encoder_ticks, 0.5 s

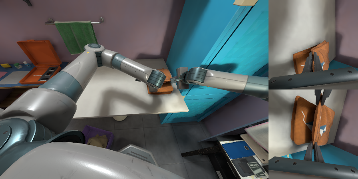R joints 87 38 -99 116 -137 63 -21, 686 -99 87, 62 23 -75, 69 30 66, 8. L joints 85 20 -98 121 42 -102 31, 617 60 87, 66 16 -74, 68 29 67, 7. Torso joints 628. Base. Head 18 50. Camera 129 23 568, 61 20 -77, 31 -95 0
3038,2481,918,3373,491,2763,1813,8,3013,2272,928,3425,2524,884,2397,7,628,0,0,2048,2252,2618

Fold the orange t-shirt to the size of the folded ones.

2987,2518,921,3423,369,2747,1860,6,3001,2237,880,3446,2462,832,2452,5,628,0,0,2048,2252,2618
